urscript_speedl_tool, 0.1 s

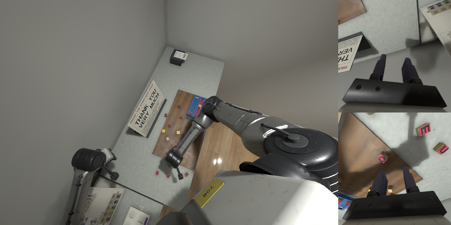R 26 871 14, 0 100 0, -84 0 -55, 40. L -299 668 7, 0 100 0, -77 0 -64, 40. Base. Head -40 69. Camera 966, 0 93 36, 100 0 0

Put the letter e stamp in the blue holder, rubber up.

speedl(in_tool([0.124, 0.219, 0.031, 0.02, -0.04, -0.70]), a=5) # right
rq_move(147) # right
speedl(in_tool([0.000, 0.000, 0.000, 0.00, 0.00, 0.00]), a=5) # left
rq_move(146) # left
set_base([0.000, 0.000, 0.00])
set_head([0.00, 0.00])
